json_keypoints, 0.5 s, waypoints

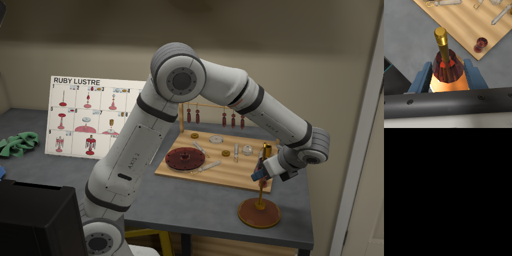R 373 -363 973, 48 47 -74, 71 -70 1, 51. Camera -516 -348 1607, 85 18 -49, 20 -98 -2
{"arm": {"points": [316.4, -419.9, 1062.5, 348.2, -338.6, 972.9, 398.7, -388.2, 973.7]}}

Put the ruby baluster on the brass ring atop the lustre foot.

{"arm": {"points": [316.7, -419.4, 986.4, 352.0, -341.5, 896.8, 395.6, -384.4, 897.6]}}
